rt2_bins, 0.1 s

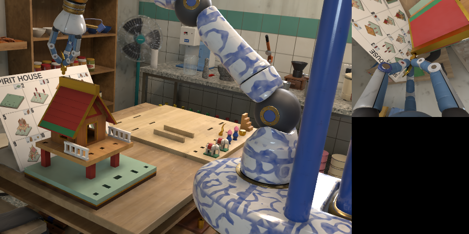R 686 113 343, 27 0 -96, -49 86 -13, 4, tips 0 -9 146, 8 5 146, -10 5 146. Base. Camera -202 898 555, 50 -81 -30, -84 -54 8

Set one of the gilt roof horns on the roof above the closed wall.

0 128 128 126 127 129 128 255 128 128 128 128 128 128 128 128 128 128 128 128
